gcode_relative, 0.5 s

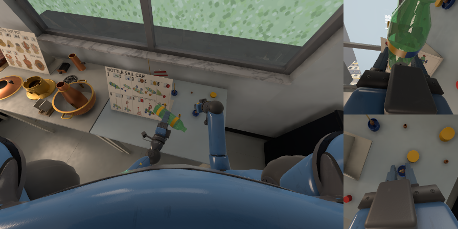R 537 -179 99, 57 15 -81, 26 -97 0, 27. L 424 18 170, 95 -31 -5, -4 4 -100, 61. Base. Camera 95 -1 803, 48 -1 -88, -2 -100 0

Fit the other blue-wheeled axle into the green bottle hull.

T1 G91 G1 X-7.4 Y5.9 Z47.7 A0.0 B0.0 C3.3 S30.3
T2 G91 G1 X0.0 Y0.0 Z0.0 A0.0 B0.0 C0.0 S58.7
